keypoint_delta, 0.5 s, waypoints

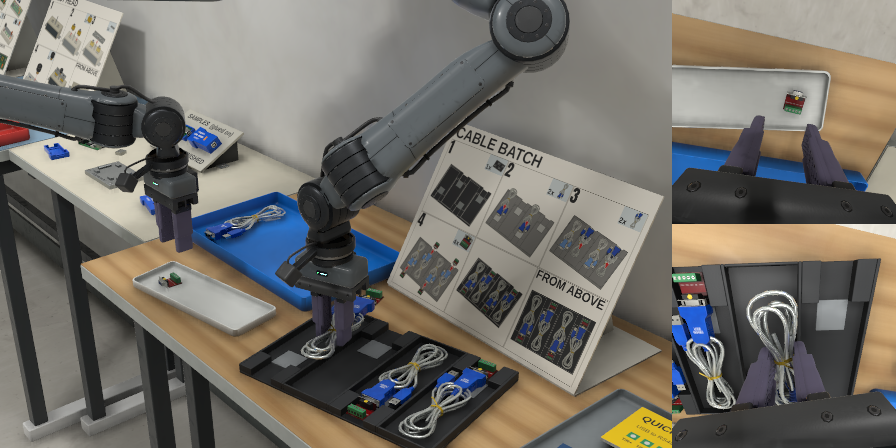R -24 733 1217, 0 100 0, -86 0 50, 24. L -293 704 1487, 0 100 0, -63 0 78, 44. Base. Camera 1645, -1 42 91, 100 3 0

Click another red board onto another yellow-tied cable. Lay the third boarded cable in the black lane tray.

R508504474477501510522500492 L500500500500500501500500501
